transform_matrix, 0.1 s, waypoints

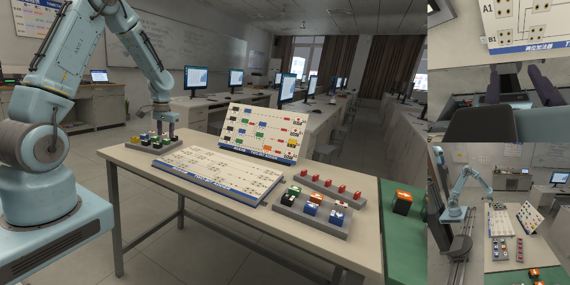R 501 44 152, 0 0 -100, 11 -99 0, 46. Base. Camera -128 -613 415, 80 51 -31, 56 -83 7
matrix: 0.994 0.110 0.002 0.501 0.110 -0.994 -0.002 0.044 0.001 0.002 -1.000 0.152; gripper: 0.046
base: 0.000 0.000 0.000

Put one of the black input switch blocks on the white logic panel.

matrix: 0.995 0.102 0.003 0.581 0.101 -0.995 0.007 0.158 0.004 -0.006 -1.000 0.112
